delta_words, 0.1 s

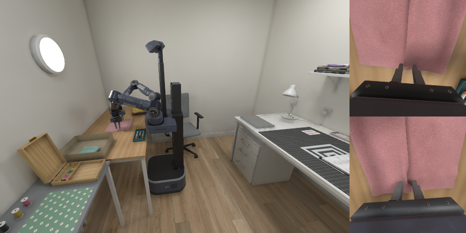R -676 669 1530, 0 100 0, -99 0 -14, 25. L -646 669 1336, 0 100 0, 99 0 14, 25. Base. Camera 1490, -1 39 92, 100 3 0

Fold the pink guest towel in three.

R left 4 up 20 tipaway 0 L left 4 up 19 near 1 tipaway 0
